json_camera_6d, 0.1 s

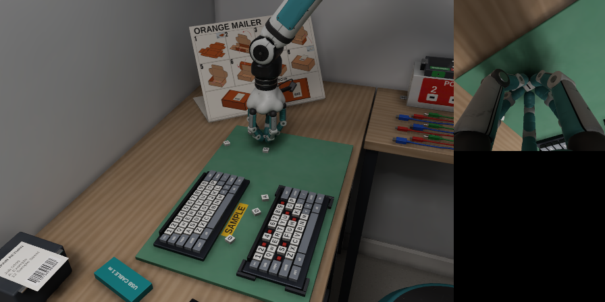R 109 -46 1125, 4 83 55, -29 54 -79, 17, tips 0 -17 146, 15 -4 147, 10 13 146, -10 13 146, -15 -5 147. Camera 625, -4 -83 -55
{"arm": {"position": [0.109, -0.046, 1.125], "rotation": [0.956, 0.127, -0.265, -0.291, 0.541, -0.789], "gripper": 0.017, "thumb": [0.000, -0.017, 0.146], "index": [0.015, -0.004, 0.147], "middle": [0.010, 0.013, 0.146], "ring": [-0.010, 0.013, 0.146], "little": [-0.015, -0.005, 0.147]}}

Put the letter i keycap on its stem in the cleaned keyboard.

{"arm": {"position": [0.109, -0.055, 1.107], "rotation": [0.970, 0.097, -0.223, -0.239, 0.543, -0.805], "gripper": 0.016, "thumb": [0.000, -0.016, 0.146], "index": [0.014, -0.004, 0.146], "middle": [0.009, 0.012, 0.146], "ring": [-0.010, 0.013, 0.146], "little": [-0.014, -0.004, 0.146]}}
